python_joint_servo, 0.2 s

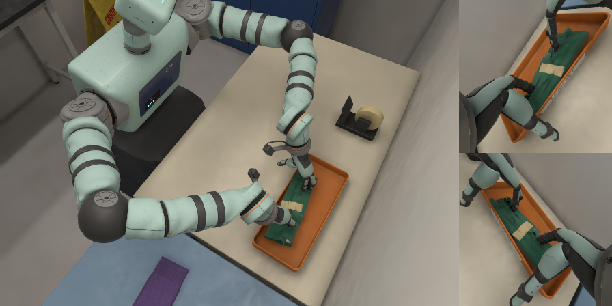R joints 113 63 -104 97 117 -52 52, 574 -135 51, -32 13 -94, 90 34 -26, 81, tips 10 -25 96, 18 94 102, 3 97 104. L joints 102 38 -77 87 101 -89 89, 572 7 45, -28 4 -96, -94 19 28, 81, tips 13 10 103, 18 -90 104, 4 -91 105. Torso joints 150. Base. Camera 654 -457 883, -28 44 -85, 85 52 -1
right.servo_j([1.978, 1.099, -1.809, 1.685, 2.038, -0.900, 0.904])
right.gripper.move(0.081)
right.move_thumb(0.010, -0.025, 0.096)
right.move_index(0.018, 0.094, 0.102)
right.move_middle(0.003, 0.097, 0.104)
left.servo_j([1.772, 0.665, -1.348, 1.525, 1.762, -1.558, 1.549])
left.gripper.move(0.081)
left.move_thumb(0.013, 0.010, 0.103)
left.move_index(0.018, -0.090, 0.104)
left.move_middle(0.004, -0.091, 0.105)
torso.move(0.150)
base.move(0.000, 0.000, 0.000)

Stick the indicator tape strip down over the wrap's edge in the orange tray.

right.move_index(0.018, 0.095, 0.102)
right.move_middle(0.004, 0.097, 0.104)
left.servo_j([1.772, 0.668, -1.350, 1.537, 1.764, -1.559, 1.556])
left.gripper.move(0.080)
left.move_middle(0.004, -0.090, 0.105)
